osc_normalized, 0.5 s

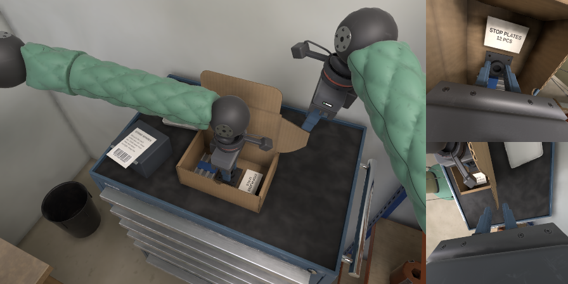R 858 -48 224, -5 20 -98, 96 27 0, 25. L 746 84 34, 0 0 -100, -96 -26 0, 29. Base. Camera 404 -189 705, 45 43 -78, 64 -76 -5

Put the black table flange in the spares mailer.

[-0.002, -0.001, 0.001, 0.000, 0.000, 0.000, 0.55, -0.003, 0.001, -0.064, 0.000, 0.000, 0.000, 0.19, 0.000, 0.000, 0.000]
